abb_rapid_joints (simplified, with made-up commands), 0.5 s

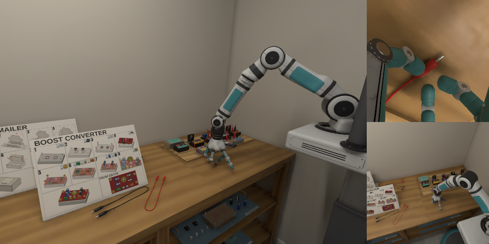R joints -28 51 101 -1 29 -46, 519 247 21, -1 -2 -100, 25 97 -2, 24, tips 0 -20 133, 112 -37 129, 12 16 133, -12 16 133, -112 -37 130. Torso joints 814. Base. Camera -198 1065 570, 75 -59 -28, -61 -79 4
MoveAbsJ [-28.5,51.2,100.8,-1.1,28.8,-45.9], v10, fine, tool0;
g_MoveTo 23.8;
Set_thumb [0.0,-19.6,132.7];
Set_index [112.4,-36.5,129.3];
Set_middle [11.5,16.3,132.9];
Set_ring [-11.7,16.3,132.9];
Set_little [-112.3,-36.6,129.6];
Set_torso [813.9];
Set_base [0.0,0.0,0.0];

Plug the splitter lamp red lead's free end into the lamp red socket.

MoveAbsJ [-28.5,54.1,99.5,-1.2,27.1,-45.8], v50, fine, tool0;
g_MoveTo 24.0;
Set_thumb [0.0,-19.7,132.8];
Set_index [112.7,-36.6,129.1];
Set_middle [11.4,16.2,132.9];
Set_ring [-11.5,16.3,132.9];
Set_little [-112.5,-36.7,129.3];
